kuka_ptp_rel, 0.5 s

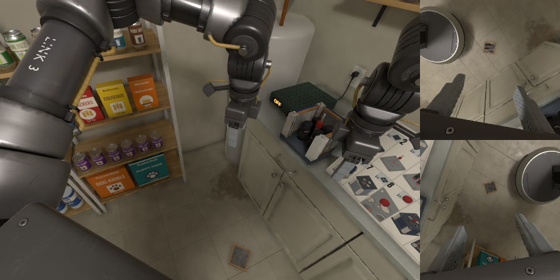R joints 119 15 -113 100 -70 24 83, 520 -129 1206, 0 -1 -100, -100 0 0, 70. L joints 119 15 -115 101 -69 24 84, 519 129 1204, 0 0 -100, 100 0 0, 70. Torso joints 893. Base. Head 25 46. Camera 124 34 1590, 63 29 -72, 42 -91 0

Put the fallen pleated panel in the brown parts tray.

R: PTP_REL {A1 0.06, A2 -0.08, A3 0.11, A4 -0.19, A5 -0.18, A6 0.15, A7 -0.12}
L: PTP_REL {A1 0.08, A2 0.05, A3 0.04, A4 -0.10, A5 -0.09, A6 0.13, A7 -0.14}
SET_torso({t1 -18.0})
SET_base({forward 0.0, left 0.0, turn_left -0.04})
